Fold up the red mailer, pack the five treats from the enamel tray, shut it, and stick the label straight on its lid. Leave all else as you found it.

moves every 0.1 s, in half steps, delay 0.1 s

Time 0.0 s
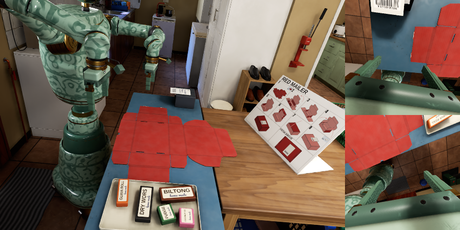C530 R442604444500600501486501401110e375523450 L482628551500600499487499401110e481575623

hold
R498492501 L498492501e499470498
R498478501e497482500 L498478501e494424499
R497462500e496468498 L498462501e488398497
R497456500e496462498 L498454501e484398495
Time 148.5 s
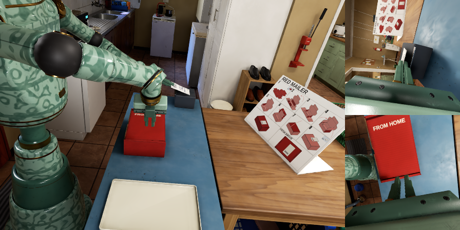C530 R489620441502595531600497504012e441541375 L513625564595526482473596500000e397582593

L480450502
L485464496
L480480475
L470492452500500500500
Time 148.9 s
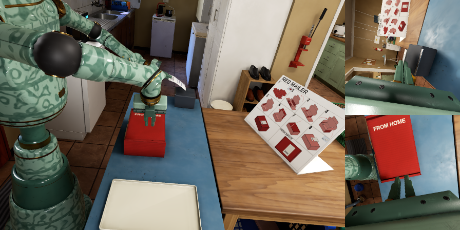C530 R489620442502595530600497504012e441541375 L509617562595527482473596500000e396574598

L458496424e501496502
L444498402499498498500e502506496
L438498394
L439498391500498497500
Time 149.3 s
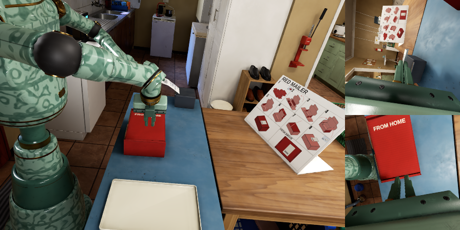C530 R489620441502595530600497504012e441541375 L497617542595526483473596500000e396576597

L439498391
L439498391499498498500
L438498394e513558456
L440498393500498497500e515562445
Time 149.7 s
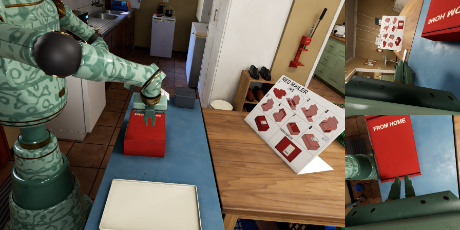C530 R488620441502595530600497504012e441541375 L482617516596525484474597499000e398587589

L449498389
L461498385
L483502381499498498500
L501504378e531558386
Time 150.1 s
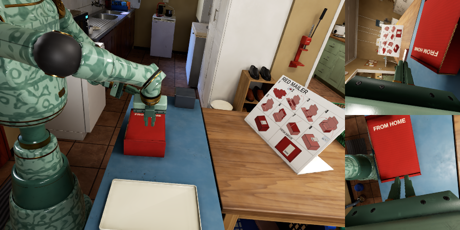C530 R488620442502595530600497504012e441541375 L475618493596524486475597499000e401603570

L512506377500500497500e537542384
L519506383e534528387
L516502407500500500500e524516406
L509502434e514506433
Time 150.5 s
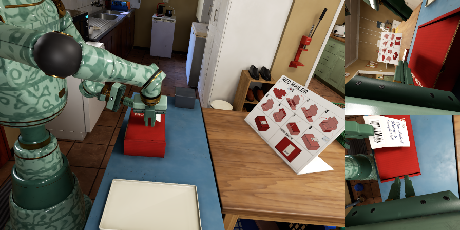C530 R489620441502595530600497504012e441541375 L479619468596523487476597499000e408610546

L505502466e508500467
hold
L498500501
L498500501
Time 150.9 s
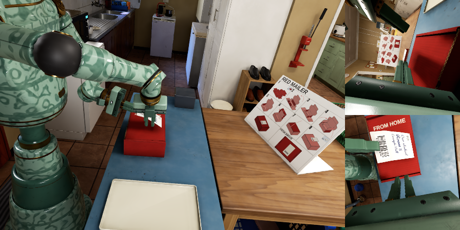C530 R489620442502595530600497504012e441541375 L479619464596524486476597499000e409610541

R498498501
R504500512 L500506500
R514502527 L498514501
R521502542 L498522504
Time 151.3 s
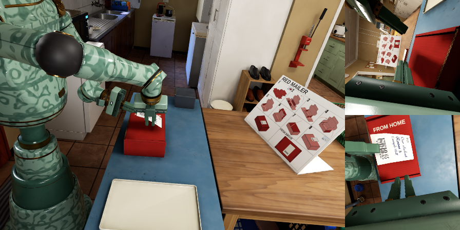C530 R490620444501595530600497504012e443542378 L479621464596524486476597499000e408611541

R524504554 L498526504
R522510558 L496528501
R518518559 L494530499
R508524559 L494530499
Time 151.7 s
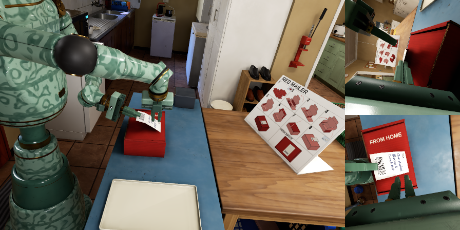C530 R495623457501595530600498504012e447546390 L479627464596524486476597499000e407611541

R500528554 L493528500
R497524544 L493522500
R498520531 L494514499
R499522516e501510519 L494508499
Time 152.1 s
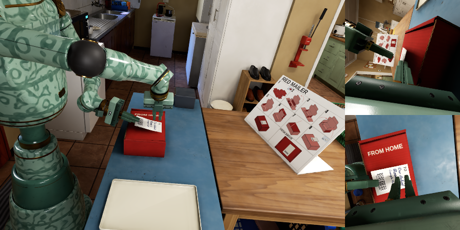C530 R495628467501595530600498504012e448550399 L478632464596524486476597499000e405612541

R500528503e500512510 L497502500
R500534500
R498538501
R500530500
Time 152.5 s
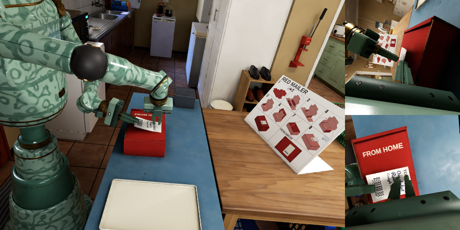C530 R495636467501595531600498503012e448554402 L477633464596524486476597499000e405612541

R499518498 L500498500500500500513
hold
L498496501
hold
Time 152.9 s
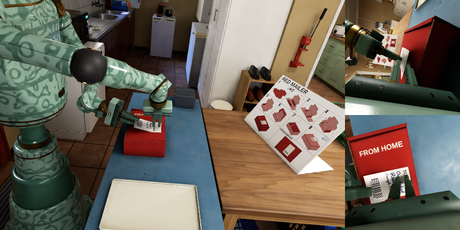C530 R495637467502595531600497503012e448555402 L478632464596524486476597499013e405612541

L497498500
L487496502
L471492508e489504513
L454484528e479504535
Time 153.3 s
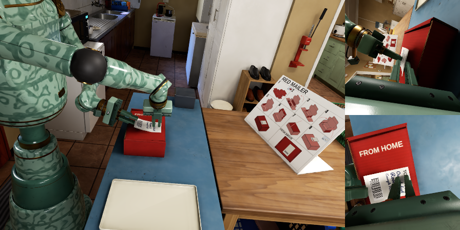C530 R495637467502595531600497503012e448555402 L474631465596524486476597499013e404613542

R499510498 L444476553e467502556
R499498498 L447470578e463494579
R493488497 L458468592e465482592
R464486499 L470472581e471478580
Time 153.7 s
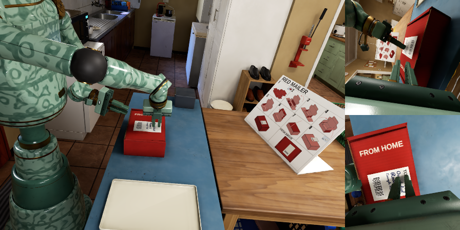C530 R494636467501595531600497503012e448554401 L463625481596524486475597499013e396611559

R436492497 L476480559e479480557
R450504496 L487488529
R482512498 L496496508
R500516500
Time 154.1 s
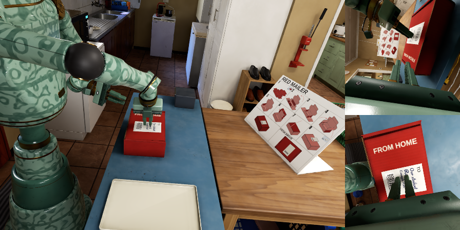C530 R485636467502595531600497503012e448551396 L459623488596524486476597499013e394609567

R500516500
R497512500
R497510500
R498500501
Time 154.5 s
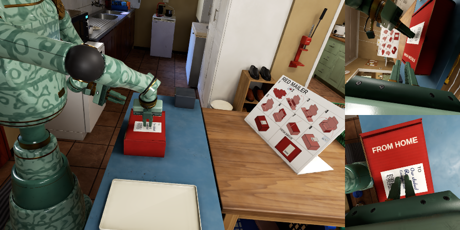C530 R485637467502595531600497503012e448552396 L459623488596523486476597499013e394609567

R493488500
R463486500e498472484 L500498500
R436492497e497468475
R450504496e499484488
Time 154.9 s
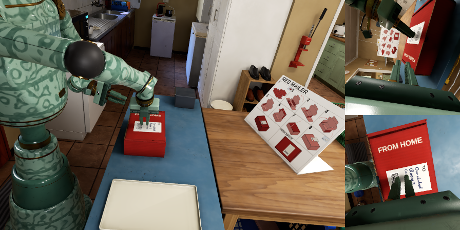C530 R478635467502595531600497503012e448547393 L460623488596524486476597499013e394609567

R482514498
R498516501
R500516500
hold
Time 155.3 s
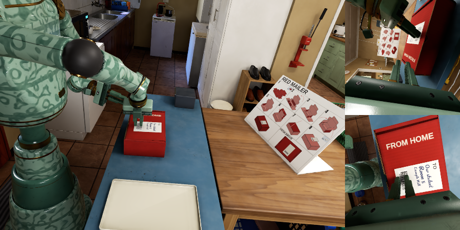C530 R476637466502595531600497503012e448548393 L460622488596523486476597499013e394608567

hold
hold
hold
hold
R499490498 L500496507500500500504
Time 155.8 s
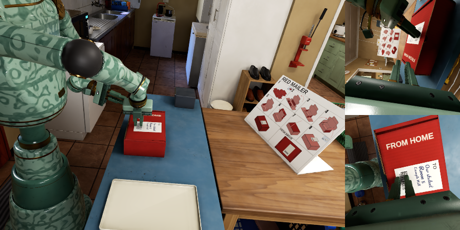C530 R476637466502595531600497503012e448548393 L459623488596524486476597499013e394609567

R497466492500502500510 L500494517500500500514
R490450463500510497500 L498490528
R482450427501520494513 L496488532500500500509
R477456410502526496500 L497486534
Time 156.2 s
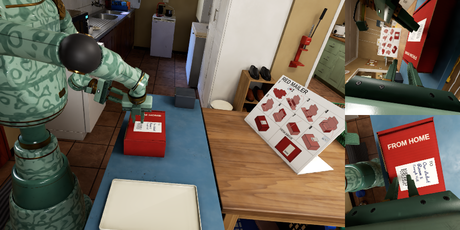C530 R474630460505595530600496498032e445539383 L460621493596524486476597499036e392606572

R475462404502526496511e453470401 L499486536500498500510
R478464405501526494500e444480399 L499486536
R477464403501526494511e435488406 L499486536500500500509
R474464403500526497500e427496410 L499486536
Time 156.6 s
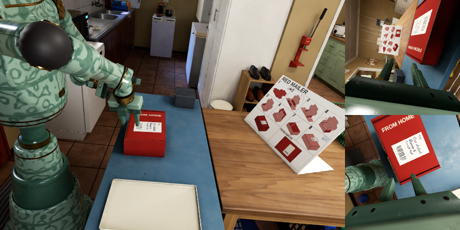C530 R469621439515594530597491478054e432534362 L459618501596524486476597499055e391601580

R476466406500526497505e421508414 L497486534499500498505
R482472424500522497500e430512434 L498488528
R487480445500516497500 L500492520
R493490470499508498500 L501496512
